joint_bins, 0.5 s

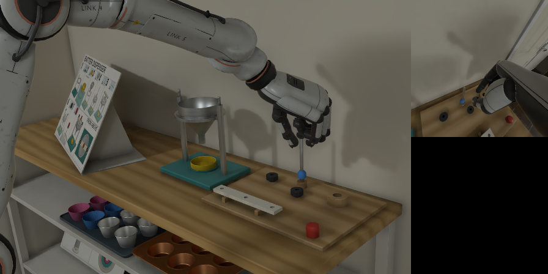R joints -22 19 94 -44 38 72, 740 237 149, 18 30 -94, 87 -49 1, 3, tips 22 48 176, 22 83 178, 8 62 105, -15 57 94, -30 56 84. Torso joints 490. Camera 171 -675 539, 33 88 -33, 92 -37 -8

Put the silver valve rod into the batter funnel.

128 128 128 128 128 128 10 127 125 130 127 133 129 128 128 130 128 128 129 128 127 128 128
